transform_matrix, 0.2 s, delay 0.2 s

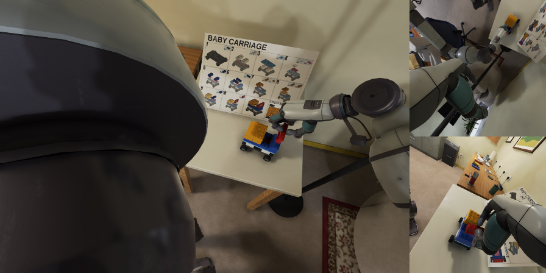R 494 246 907, -5 4 -100, -62 78 6, 2, tips 24 41 133, 27 72 135, 9 55 79. L 613 269 1407, 90 -3 -44, 36 63 69, 53, tips 22 -8 153, 21 -108 154, 9 -54 93. Base. Head 67 62. Camera 131 59 1444, 18 44 -88, 92 -38 0
right matrix: -0.782 -0.622 -0.048 0.494 -0.624 0.780 0.044 0.246 0.010 0.065 -0.998 0.907; gripper: 0.002; thumb: 0.024 0.041 0.133; index: 0.027 0.072 0.135; middle: 0.009 0.055 0.079
left matrix: -0.253 0.357 0.899 0.613 0.780 0.625 -0.029 0.269 -0.573 0.694 -0.437 1.407; gripper: 0.053; thumb: 0.022 -0.008 0.153; index: 0.021 -0.108 0.154; middle: 0.009 -0.054 0.093
base: 0.000 0.000 0.000
head: 1.178 1.075

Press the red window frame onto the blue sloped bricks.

right matrix: -0.787 -0.615 -0.043 0.495 -0.616 0.787 0.033 0.245 0.014 0.053 -0.999 0.893; gripper: 0.000; thumb: 0.024 0.048 0.130; index: 0.028 0.065 0.132; middle: 0.009 0.055 0.080
left matrix: -0.253 0.356 0.899 0.613 0.780 0.626 -0.028 0.270 -0.573 0.694 -0.436 1.408; index: 0.021 -0.109 0.154
